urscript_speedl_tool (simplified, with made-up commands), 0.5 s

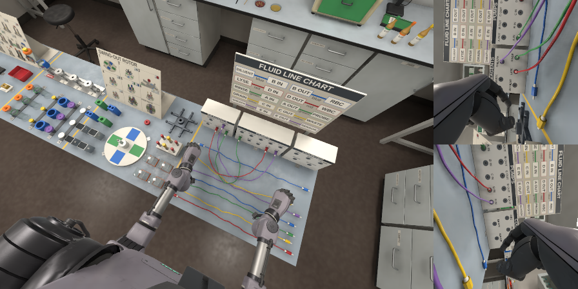R 346 837 52, 80 59 15, 12 -39 91, 9, tips 15 29 124, 22 63 126, 5 44 75, -11 40 66, -27 37 60. L -140 843 315, -33 57 75, -73 35 -59, 9, tips 15 -29 124, 22 -63 126, 5 -44 74, -11 -40 66, -27 -38 59. Base. Camera 924, 0 93 36, 100 0 0

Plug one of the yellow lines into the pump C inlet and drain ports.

right: speedl(in_tool([-0.001, -0.058, 0.065, 0.71, -0.19, 0.18]), a=5)
right: rq_move(231)
right: set_thumb([0.000, 0.000, 0.000])
right: set_index([0.000, 0.000, 0.000])
right: set_middle([0.000, 0.000, 0.000])
right: set_ring([0.000, 0.000, 0.000])
right: set_little([0.000, 0.000, 0.000])
left: speedl(in_tool([0.022, 0.029, 0.037, -0.51, -0.07, -0.09]), a=5)
left: rq_move(231)
left: set_thumb([0.000, 0.000, 0.000])
left: set_index([0.000, 0.000, 0.000])
left: set_middle([0.000, 0.000, 0.000])
left: set_ring([0.000, 0.000, 0.000])
left: set_little([0.000, 0.000, 0.000])
set_base([0.000, 0.000, 0.000])
